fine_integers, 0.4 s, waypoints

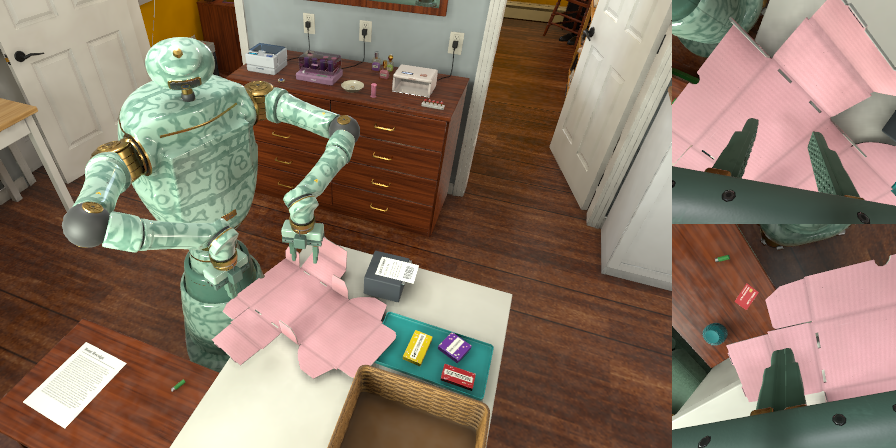R 404 -185 107, 0 0 -100, -2 100 0, 0. L 460 38 118, -1 0 -100, 84 55 0, 52. Base. Camera 1188 -604 1088, -52 55 -66, 73 68 -1
40402,-18481,10722,378,-31411,-4,0,46036,3759,11770,-14947,-27549,16,5232,0,0,0

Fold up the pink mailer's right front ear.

40456,-18485,10673,378,-31385,46,1,45920,1250,9894,-21061,-23233,109,5232,-2,1,1
